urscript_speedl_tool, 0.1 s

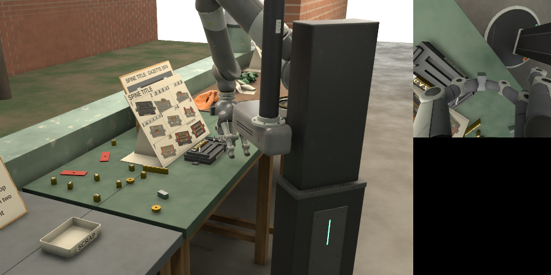R 76 586 1491, 2 100 -5, 38 -6 -92, 11, tips 0 -19 157, 30 103 173, 0 15 160, -30 104 172. Base. Camera 1462, 0 35 94, 100 0 0

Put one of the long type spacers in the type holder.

speedl(in_tool([0.080, -0.224, -0.030, 0.21, 0.02, -1.50]), a=5)
rq_move(255)
set_thumb([0.000, 0.000, 0.000])
set_index([0.000, 0.000, 0.000])
set_middle([0.000, 0.000, 0.000])
set_ring([0.000, 0.000, 0.000])
set_base([0.000, 0.000, 0.00])
